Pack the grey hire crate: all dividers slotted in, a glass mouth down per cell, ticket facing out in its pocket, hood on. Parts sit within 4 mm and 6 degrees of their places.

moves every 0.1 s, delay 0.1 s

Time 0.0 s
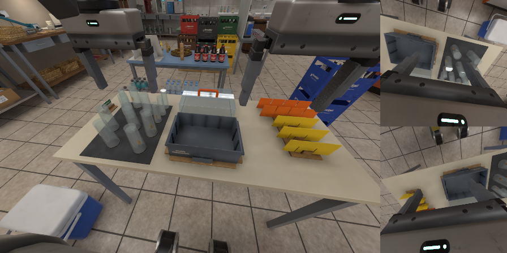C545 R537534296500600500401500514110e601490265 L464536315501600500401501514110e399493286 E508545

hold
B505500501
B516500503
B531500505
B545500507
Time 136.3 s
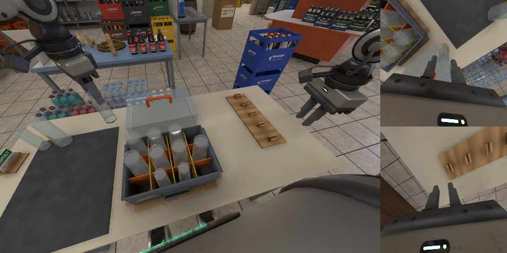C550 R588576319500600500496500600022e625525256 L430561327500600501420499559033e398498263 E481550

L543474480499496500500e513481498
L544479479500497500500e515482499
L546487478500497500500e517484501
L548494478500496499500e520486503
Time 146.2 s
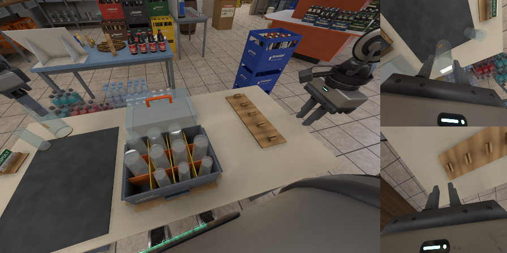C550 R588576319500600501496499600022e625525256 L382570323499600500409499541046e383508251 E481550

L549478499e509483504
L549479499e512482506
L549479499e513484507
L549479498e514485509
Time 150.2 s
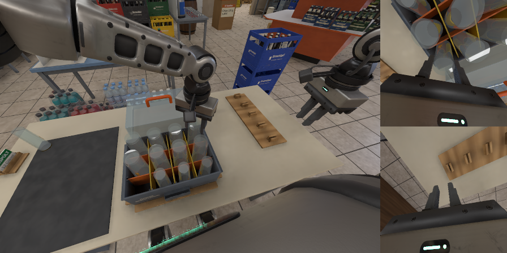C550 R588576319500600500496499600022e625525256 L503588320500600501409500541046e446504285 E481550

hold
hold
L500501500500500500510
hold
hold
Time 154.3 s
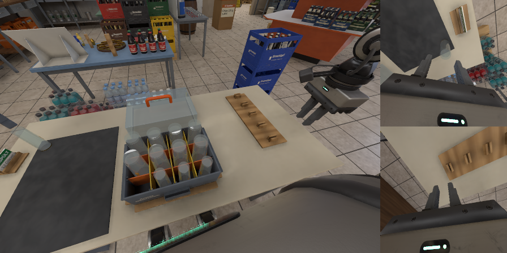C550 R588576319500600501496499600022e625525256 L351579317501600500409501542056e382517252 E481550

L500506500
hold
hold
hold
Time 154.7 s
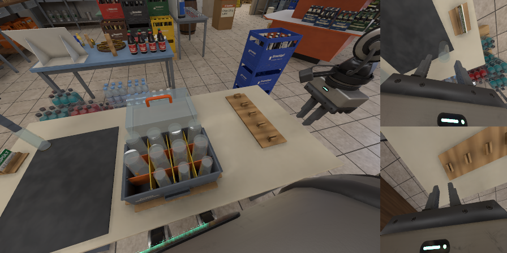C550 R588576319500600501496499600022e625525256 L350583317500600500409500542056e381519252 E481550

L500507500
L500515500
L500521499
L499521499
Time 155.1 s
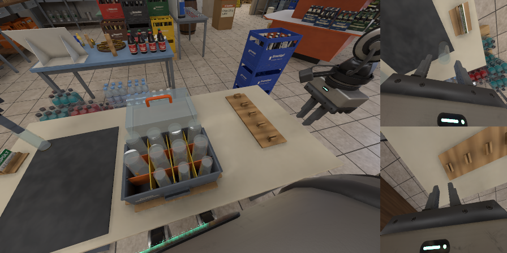C550 R588576319500600501496499600022e625525256 L351586317500600500409500542056e381521253 E481550

L499517499
L500511500
hold
hold
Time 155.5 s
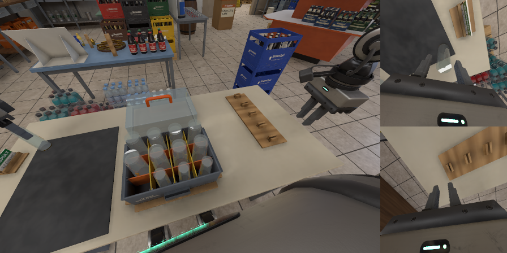C550 R588576319500600501496499600022e625525256 L350593317500600500409500542056e381524253 E481550

L500500500500500500466
hold
hold
hold
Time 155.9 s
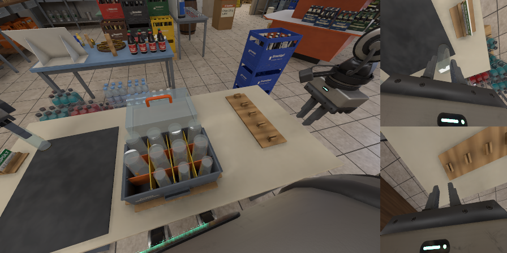C550 R588576319500600501496499600022e625525256 L350594317500600500409500542032e381524253 E481550

L500498500
L501490500e500492501
L503479499e499485497
L515470495
L528467490
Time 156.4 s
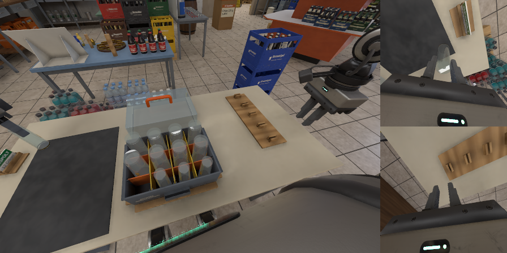C550 R588576319500600501496499600022e625525256 L351589317500600500409500542032e381521252 E481550

L539472487e490483472
L546479485e491490473
L548482483
L548482483
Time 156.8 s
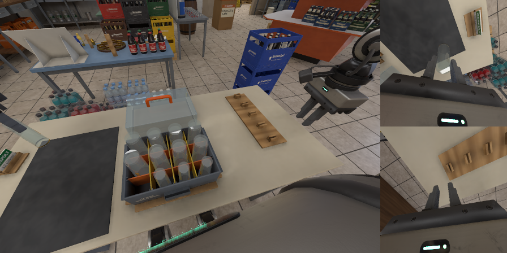C550 R588576319500600500496500600022e625525256 L367578311500600501409500542032e377514240 E481550

L549483483
L549483483
L548483483
L548483483e503488497
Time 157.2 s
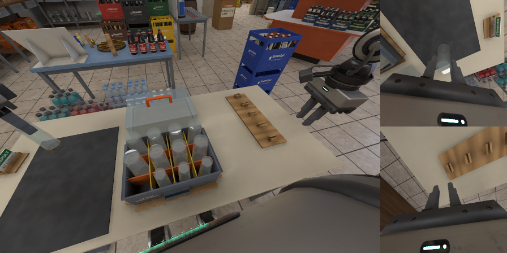C550 R588576319500600500496500600022e625525256 L388570304500600501409499542032e375510233 E481550

L549482483e504485498
L549482483
L548483482
L548483482
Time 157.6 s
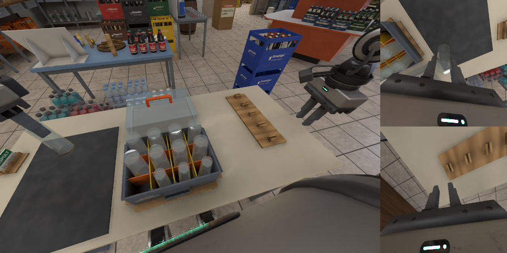C550 R588576319500600501496499600022e625525256 L409562296500600501409500542032e377505232 E481550

L549483482
L549483482e514478512
L549484481
L549485481
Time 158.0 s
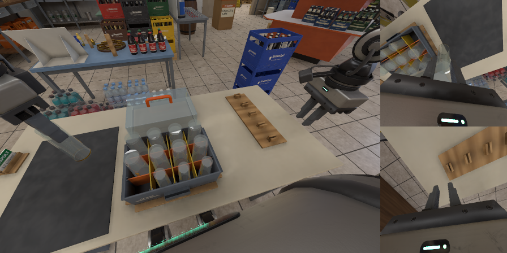C550 R588576319500600500496500600022e625525256 L430555288500600500409500542032e381498236 E481550

L550490481
L550496481
L545510483e526481522
L537524486
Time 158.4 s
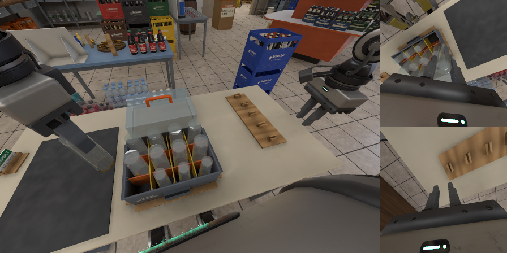C550 R588576319500600500496500600022e625525256 L452551280500600500409499542032e390488244 E481550

L523533491
L510534497
L503527500
L501517500
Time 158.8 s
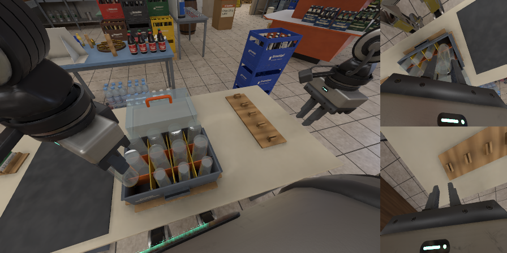C550 R588576319500600501496499600022e625525256 L462564276500600500409500541032e397487253 E481550

L500509500
L500504500
L500502500
hold
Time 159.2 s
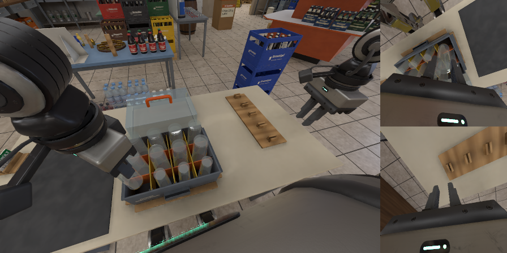C550 R588576319500600501496499600022e625525256 L462569276500600500409500542032e397489255 E481550

hold
hold
L500507500
L499516499e504502506
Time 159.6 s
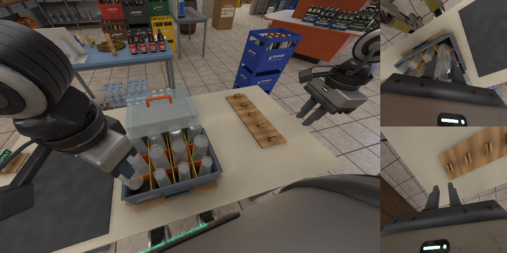C550 R588576319500600501496499600022e625525256 L462569276500600500409500542032e398489256 E481550

L499522499
L500525500501500500500
L500530500
L500534500
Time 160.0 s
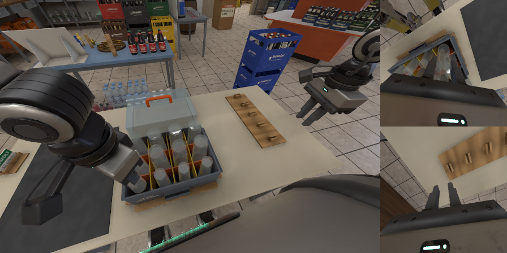C550 R588576319500600501496499600022e625525256 L462580276500600501409500542032e399491260 E481550

L500530500
L500523500
L500516500
L500510500e505503505
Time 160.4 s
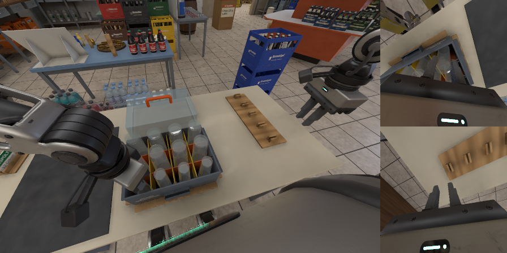C550 R588576319500600501496499600022e625525256 L462591275500600501409500542032e402498267 E481550

L500504500
hold
hold
L500502500500500500510
hold
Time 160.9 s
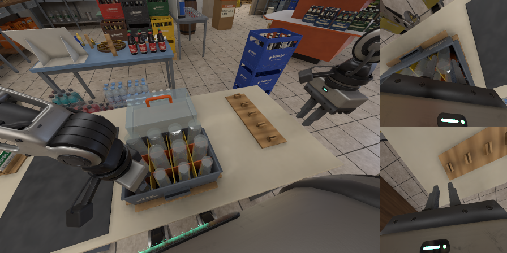C550 R588576319500600501496499600022e625525256 L462594276500600501409500541032e403498268 E481550

hold
hold
L500494500
L500484500
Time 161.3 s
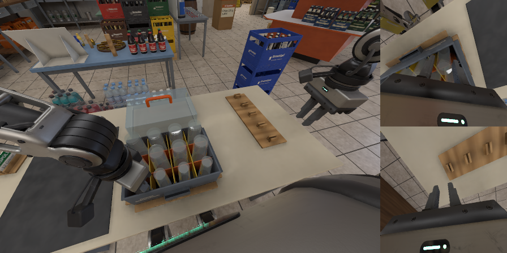C550 R588576319500600500496500600022e625525256 L462594276500600501409500541042e403499268 E481550

L498470501500501500500
L494457502500502500500
L482459506500504500500
L466473512500507501500
